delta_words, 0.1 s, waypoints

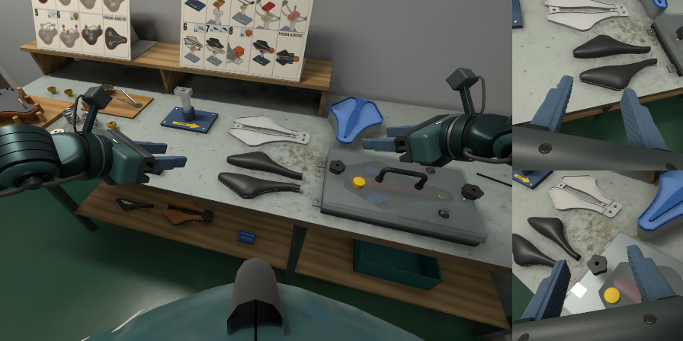R 248 309 377, -42 58 70, 86 0 51, 60. L -166 323 342, 54 57 62, 77 -3 -64, 50. Base. Head 0 47. Camera 1331, 0 73 68, 100 0 0

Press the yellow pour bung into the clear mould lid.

done
